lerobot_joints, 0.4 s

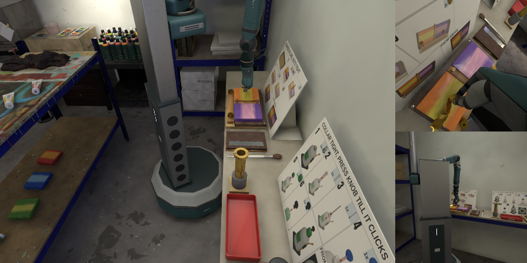R joints 49 60 126 -6 76, 296 -218 108, 34 50 -80, -46 -66 -60, 0, tips 14 39 125, 16 52 126, 6 44 73. Torso joints 898. Base. Camera -360 -1125 735, 29 72 -64, 91 -42 -6
{"j1.pos": 49.2, "j2.pos": 59.9, "j3.pos": 125.9, "j4.pos": -5.6, "j5.pos": 75.5, "grip.pos": 0, "thumb_x.pos": 14.3, "thumb_y.pos": 38.7, "thumb_z.pos": 125.0, "index_x.pos": 16.5, "index_y.pos": 51.9, "index_z.pos": 125.8, "middle_x.pos": 6.2, "middle_y.pos": 43.6, "middle_z.pos": 72.6, "t1.pos": 897.9, "forward.pos": 0.0, "left.pos": 0.0, "turn_left.pos": 0.0}

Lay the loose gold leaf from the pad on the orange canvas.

{"j1.pos": 52.4, "j2.pos": 63.9, "j3.pos": 122.6, "j4.pos": -6.4, "j5.pos": 72.3, "grip.pos": 0, "thumb_x.pos": 15.3, "thumb_y.pos": 42.3, "thumb_z.pos": 124.1, "index_x.pos": 16.9, "index_y.pos": 48.5, "index_z.pos": 124.9, "middle_x.pos": 6.1, "middle_y.pos": 43.5, "middle_z.pos": 73.2, "t1.pos": 897.9, "forward.pos": 0.1, "left.pos": 0.0, "turn_left.pos": 0.0}
